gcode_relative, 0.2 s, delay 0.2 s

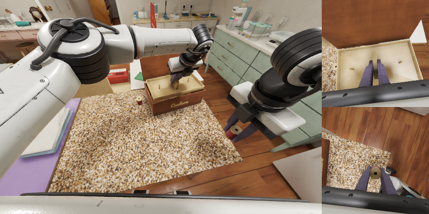R 314 -235 150, 5 -12 -99, -93 -36 0, 31. L 618 -61 138, 45 17 -87, 35 -94 0, 13. Base. Head 1 50. Camera 147 1 479, 64 1 -77, 2 -100 0

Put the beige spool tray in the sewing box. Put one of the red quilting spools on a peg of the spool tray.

T1 G91 G1 X0.0 Y0.0 Z0.0 A0.0 B0.0 C0.0 S0.0
T2 G91 G1 X0.2 Y-0.3 Z-18.5 A0.0 B0.0 C0.0 S0.4
